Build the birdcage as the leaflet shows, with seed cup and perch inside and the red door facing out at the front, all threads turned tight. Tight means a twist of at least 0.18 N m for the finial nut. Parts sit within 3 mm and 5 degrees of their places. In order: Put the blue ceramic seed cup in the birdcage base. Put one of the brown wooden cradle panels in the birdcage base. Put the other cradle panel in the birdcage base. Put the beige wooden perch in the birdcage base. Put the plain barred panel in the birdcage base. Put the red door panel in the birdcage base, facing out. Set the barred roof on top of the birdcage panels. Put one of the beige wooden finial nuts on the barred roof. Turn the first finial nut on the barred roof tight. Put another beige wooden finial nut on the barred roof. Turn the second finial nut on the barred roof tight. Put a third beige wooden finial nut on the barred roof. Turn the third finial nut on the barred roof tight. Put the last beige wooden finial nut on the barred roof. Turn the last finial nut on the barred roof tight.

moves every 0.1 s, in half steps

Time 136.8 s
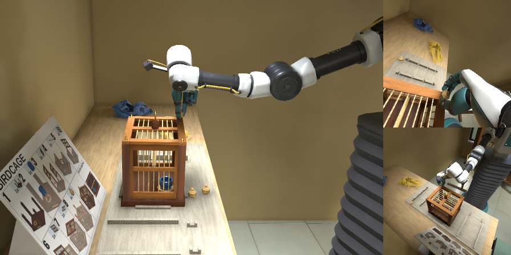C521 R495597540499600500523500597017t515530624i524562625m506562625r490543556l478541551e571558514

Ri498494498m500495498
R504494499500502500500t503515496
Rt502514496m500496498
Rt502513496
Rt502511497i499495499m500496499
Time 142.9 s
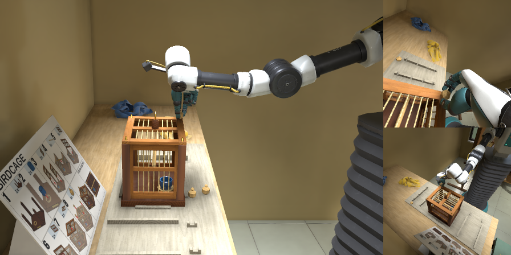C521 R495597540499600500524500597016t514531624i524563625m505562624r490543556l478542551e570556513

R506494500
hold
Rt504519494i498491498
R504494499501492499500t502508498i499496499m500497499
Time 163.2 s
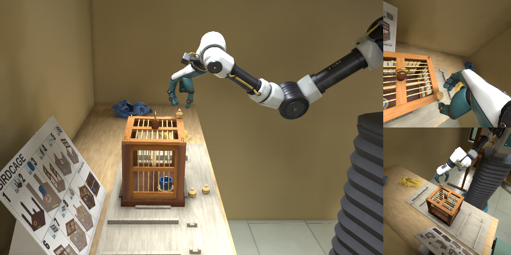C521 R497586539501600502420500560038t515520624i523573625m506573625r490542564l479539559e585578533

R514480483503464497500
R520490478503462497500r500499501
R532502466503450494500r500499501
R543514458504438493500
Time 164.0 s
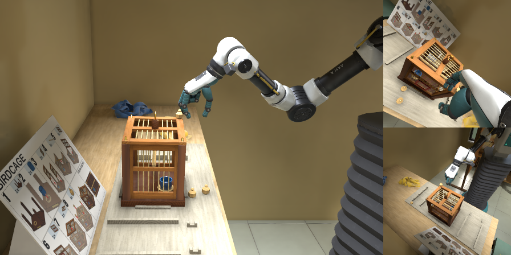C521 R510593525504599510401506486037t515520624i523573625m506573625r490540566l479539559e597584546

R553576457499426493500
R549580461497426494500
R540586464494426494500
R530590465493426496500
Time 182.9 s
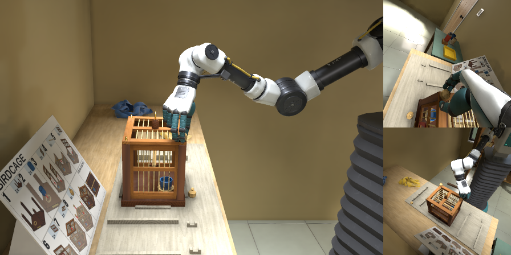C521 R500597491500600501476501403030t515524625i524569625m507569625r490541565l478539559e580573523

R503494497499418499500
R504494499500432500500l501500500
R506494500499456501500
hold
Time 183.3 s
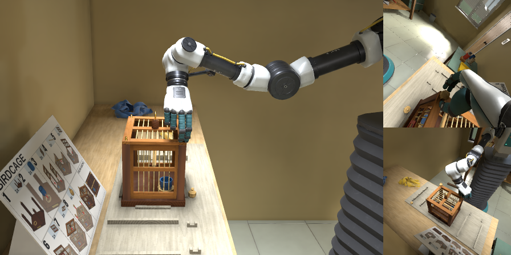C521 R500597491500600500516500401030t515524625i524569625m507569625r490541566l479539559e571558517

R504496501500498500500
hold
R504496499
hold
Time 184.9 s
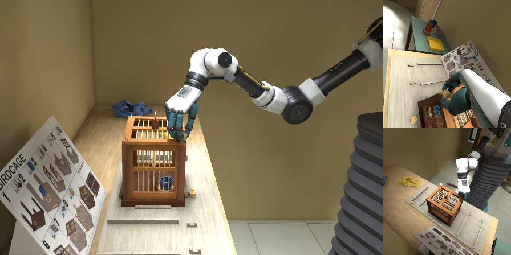C521 R500597491500600500430500428016t514532624i524563625m506562625r491540560l479540554e585579524

R503496497500612500500t503522492i498489496m500490496r499500497l500500498
R503496497500612500500t503519494i498491497m500492497l500501498
R503496497501612499500t503517495i498492498m500493497r500501498
R501496499503612500500t503516495i498493498l500501499
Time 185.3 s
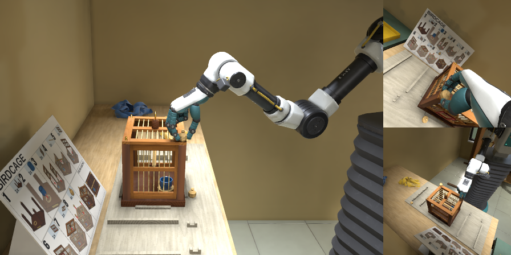C521 R500597491500600499400500498017t514531624i524563625m506563625r490541557l479541552e593586510

R501496499503610500500t503515496m500494498r500501499l500501499
R501496499503610500500r499501499
R501496499501610499500
R501496499501612499500t503515496i499493498r500502499
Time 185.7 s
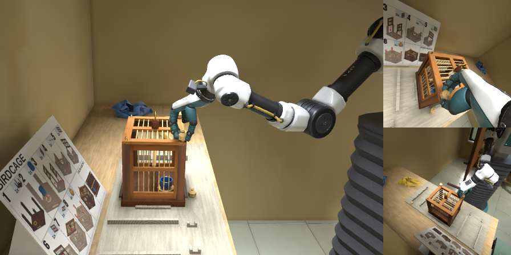C521 R500597491499600499426500568017t514531624i524563625m506563625r490542556l478541551e591580495

R501496499501610499500t503514496m500495498
R503496500501600499500t503513496i499494498
R503496500501584499500
R503496500501574499500
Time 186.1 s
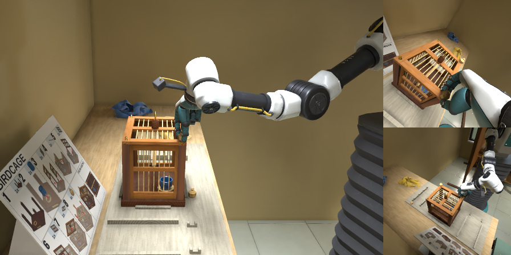C521 R500597491499600500483500599017t514531624i524563625m506563625r490543556l478541551e582565488

R503494500501552499500t503514496
R506494500t504517495i498493498m500493498
R506494500500506497500t504518494i498492498m500493497
hold
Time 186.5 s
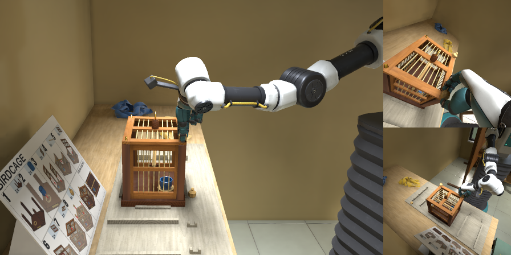C521 R500597491499600500500500600017t515531624i523564625m506563625r490543556l478541551e578556486

hold
R504496501500490500500t502511497i499495498m500496498
R503496500500476500500t500503500i500499500m500499500
R503496500500452500500t500499500i500502500m500502500
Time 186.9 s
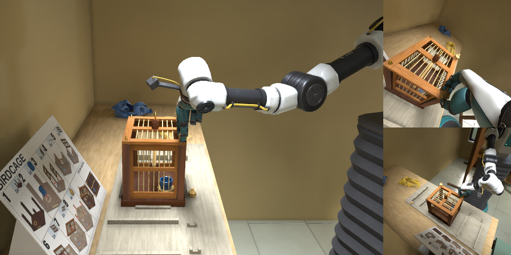C521 R500597491500600500489500599019t515530625i524564625m506563625r490543556l478541551e579559487

R503496500500430500500t499497500i500504500m500504500
R504498499501414501500t499495500i500505500m500505500r500499501l500500501
R504498499501398501500t500495499m500505500r500498504l500500503
R504498499500390500500m500503500r500499503l500499503
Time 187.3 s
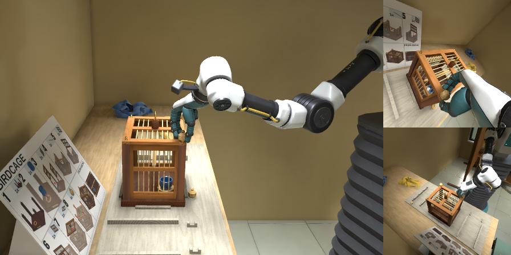C521 R500597491500600499432500574030t515524624i524569625m506569625r490542558l478541553e588575491

R503496500500384500500t500499500m500501500r500499506l501498505
R503496500501384501500r500499505l500499503
R503496500501384501500r500500504l500500503
R501496499500384500500r500500502l500500502
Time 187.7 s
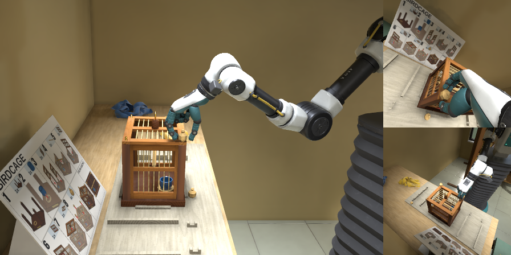C521 R500597491500600500400500502031t515524624i524569625m506569625r490541564l478540557e593585504

R501496499500384500500r500500502
R503496497499384499500
R504496499499384499500l501500501
R503496500499384499500r500499501
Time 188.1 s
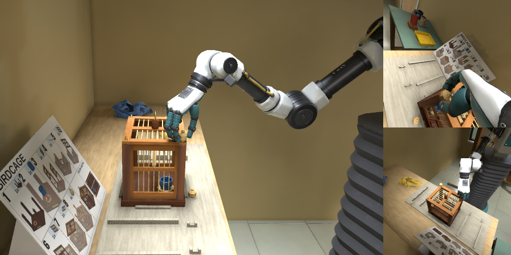C521 R500597491500600501430501429030t515524625i524569625m506569625r490541565l479540559e588582520

R503496500499386499500
R503494500499392499500l500499501
R504494499499408499500
R503496497499422499500
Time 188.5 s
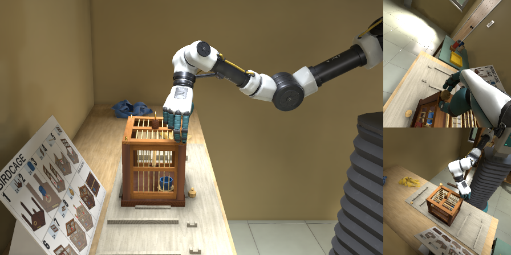C521 R500597491500600501492501400030t515524625i524569625m506569625r490540566l479539560e576568522

R503494497499432499500
R504494499499458499500
R506494500500484500500
hold
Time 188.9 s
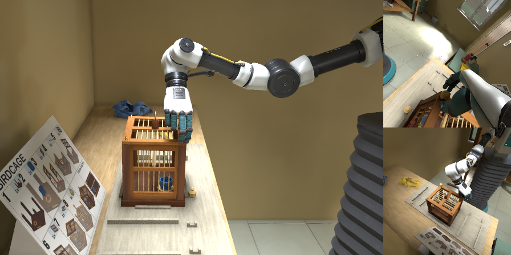C521 R500597491500600500518500402030t515524625i524569625m506569625r490540566l479539560e570557517

hold
hold
hold
hold
R506494497
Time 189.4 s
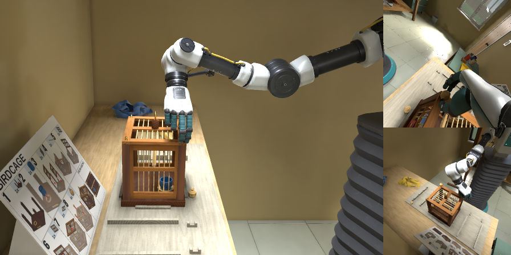C521 R500597491500600500517500401030t515524625i524569625m506569625r490540566l479539560e570557517

hold
R506496500
hold
hold
R503496500t500506500i500495500m500496500
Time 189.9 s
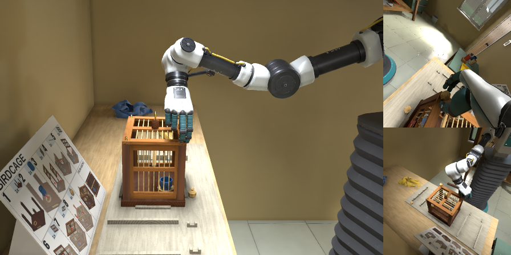C521 R500597491500600500517500401030t515524625i524569625m506569625r490540566l479539560e571557517

hold
R503496500500504500500t500505500i500495500m500496500
R504496499500512500500t500501500i500496500m500496500
R504496499500526500500t501510498i499496499m500497499r500500499l500500499
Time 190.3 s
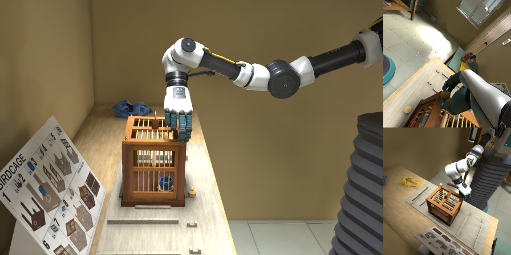C521 R500597491500600500514500401021t515528625i524564626m506565625r490540566l479539560e571558517

R504496499500544500500t503524491i498490496m500491496r500500497l500500498
R503496500500568500500t504533486i498486495m500487494l501500497
R504496499499588501500t504526489i498487495m500489495r500500497l501501497
R504496496500600503500t503525490i498486495m499488495r500500497
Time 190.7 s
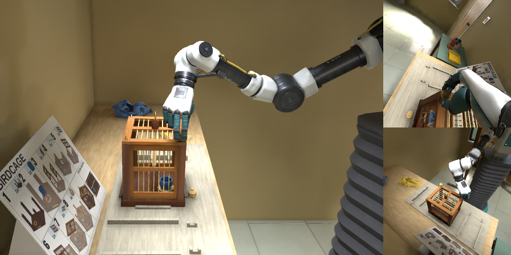C521 R500597491501600500471500404016t515532624i524563625m506564624r490540563l479539557e579572523

R504496496500608500500t503524491r500500497l501500498
R503496497500610500500t503522492i498487496m500490496r500500497l500500498
R501496496500612500500t503520493i498489497r500500497l500500498
R501494499500612500500t503519494i498490497m500492497l500500498
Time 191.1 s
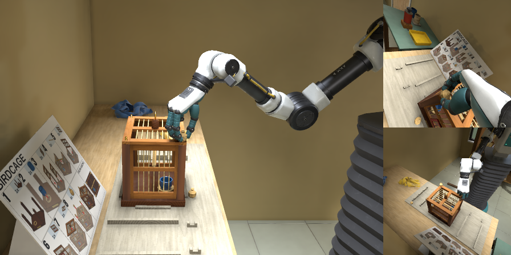C521 R500597491500600500413500451016t514532624i525562625m506563624r491540560l479540554e590584518

R501496499500610500500t503517494i497491497m500493497r500501498l500501498
R501496499503612500500t503516495i498492498m500494498
R501496499503612500500t503514496i498493498r499501498l500501499
R501496499501610499500r499501499l500501499
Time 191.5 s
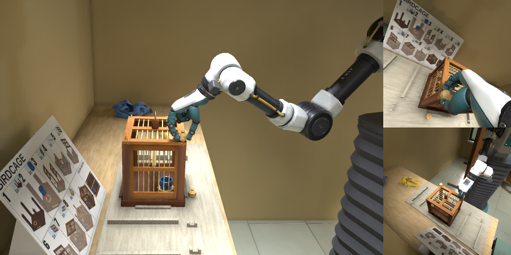C521 R500597491500600499403500525017t515531624i524563625m506563625r490541557l479541552e593584502

R503496500501612499500m500495498
R503496500501612499500t502514496r500502499l500501499
R503496500501610499500t502513496
R503496500501600499500i498493498
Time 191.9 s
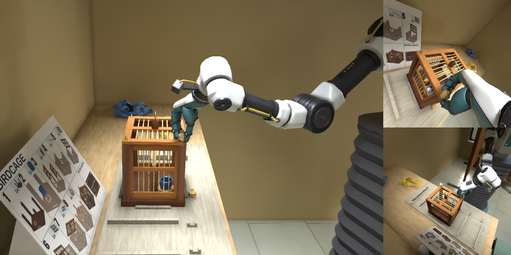C521 R500597491499600499449501586017t515531624i524563625m506563624r490542556l478542551e587573490

R503494500501586499500t502514496
R503494500500576500500t502515495
R504494501500550500500t503516495i498492497m500495498
R506494500500524500500
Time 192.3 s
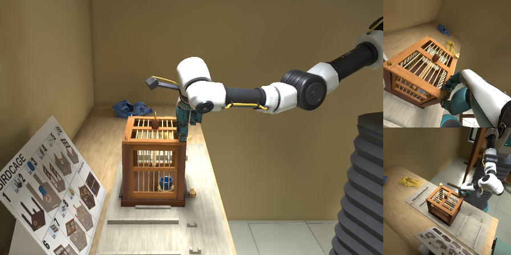C521 R500597491499600500498500600017t515531624i524562625m506563624r490543556l478542551e578557486

Rt503517495m500494498
Rt503519494i498491497
Rt502520493i498490497m500493497
R504496501500496500500t501512496i499494498m500496498
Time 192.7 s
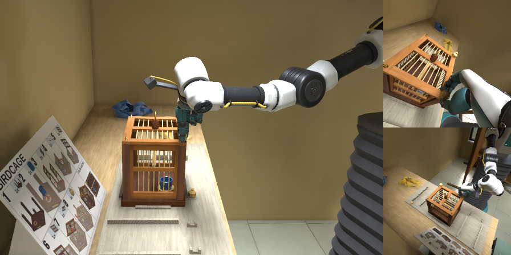C521 R500597491500600500500500600017t516531624i524563625m506563625r490543556l478542551e578556486

R504496501500486500500t500502500i500499500m500499500
R503496500500470500500t500498500i500502500m500502500
R503496500500444500500t500497500i500504500m500504500
R504496499500422500500t499496500i500505500m500505500
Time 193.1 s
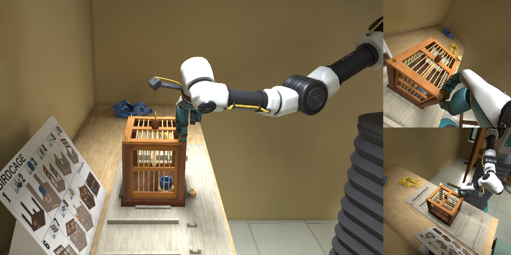C521 R499597491500600499480501598022t516528625i524565625m506565625r490543556l478542551e581563488

R504498499500406500500m500503500
R504496499501394501500
R503496500501388501500m500501500r500498503l500499501
R503496500501386501500r500498506l501498505
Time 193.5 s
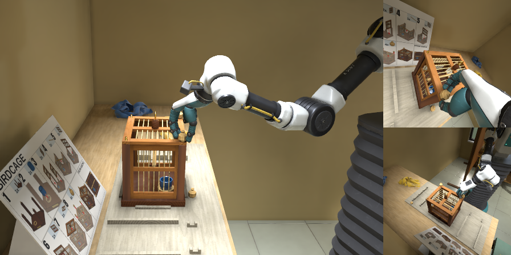C521 R500597491500600500421501561028t515525625i524568625m506568625r490542557l478542551e591580495

R501496499500386500500i500501500r500498506l500498504
R501498499500386500500m500501501r500500503l501498504
R501496499499386501500r500500502l501498503
R503496497499386501500r500500502
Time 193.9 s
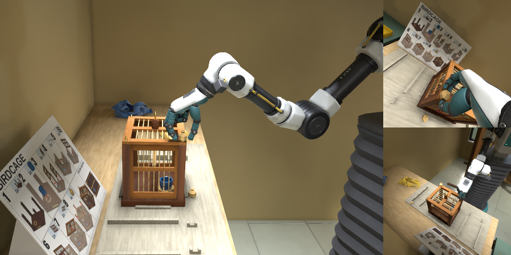C521 R500597491500600500401500487030t515525625i524569625m506569625r490540562l479539557e592585510

R504496499500386500500r500500502l500500502
R504496499499386499500r500500502
R501496499499386499500r500500502
R501496499499386499500l500501501
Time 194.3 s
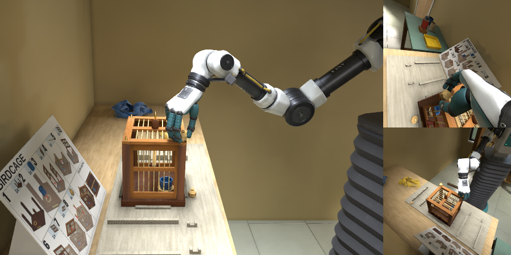C521 R500597491500600501440501420030t515525625i524569625m506570626r490540565l479538558e585579523

R503494500499396499500
R503494500499408499500
R503494500499420499500
R506494497499446499500
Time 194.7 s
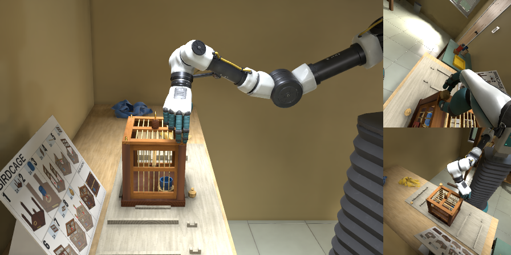C521 R499597491500600501502501400030t515525625i524569625m506569626r490540566l479539559e573563519

R506494497499476499500
hold
hold
hold
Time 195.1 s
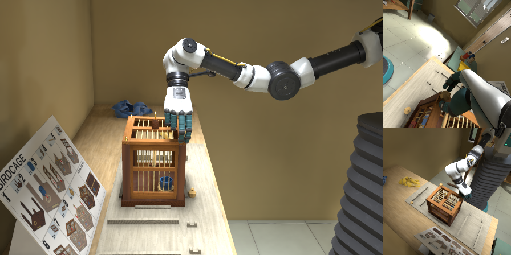C521 R500597491501600500513500401030t515525625i524569625m506569626r490540566l479539559e571559518

hold
Rt500506500i500495500m500494500
R503496500501502501500
R503496500501506501500t500506500i500495500m500494500
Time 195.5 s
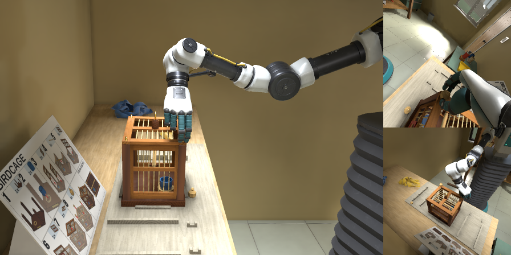C521 R500597491500600500512500401021t515528625i524565625m506565626r490540566l479539559e571559518

R503496500500512500500t500504499i500499500m500498499
R504496499499526501500t501515495i499494498m500494497r500500498l500500499
R504496499499542501500t502525490i498489496m500489494r500500497l501500497
R504496499500568500500
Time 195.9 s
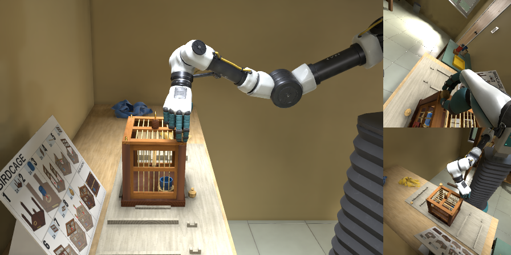C521 R499597491500600500489500401017t515532624i524564625m506563624r490540564l479539557e575565521

R503496497500590500500t503525491i498488496m499488495r500500497l501501497
R504496496499604501500t503526490i498487496m499488495r500500497
R504494496499608501500l500500498
R501496496499610501500t503524491i497488496m500490496r500500497l500500498
